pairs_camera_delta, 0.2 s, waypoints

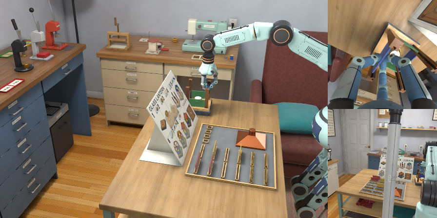R 235 -113 1859, 4 87 49, -98 -6 19, 2, tips 0 -10 146, 6 5 146, -7 5 145. Base. Camera 1780, 0 -88 -48

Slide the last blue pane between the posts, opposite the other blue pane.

position x=+0 y=+30 z=+16 rotation rx=+0.0 ry=-0.1 rz=+0.1 grip=-2 thumb thumb_x=+0 thumb_y=+8 thumb_z=-4 index index_x=-8 index_y=-8 index_z=-6 middle middle_x=+7 middle_y=-6 middle_z=-5 | base forward=+0 left=+0 turn_left=+0.0
